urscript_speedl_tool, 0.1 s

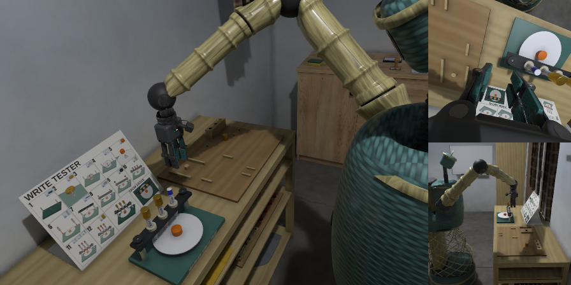R -207 571 844, -1 100 -1, -50 -1 -86, 40. Base. Camera 794, -7 53 85, 99 13 0

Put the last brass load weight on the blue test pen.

speedl(in_tool([-0.046, -0.236, 0.033, 0.03, 0.05, 0.16]), a=5)
rq_move(163)
set_base([0.000, 0.000, 0.00])
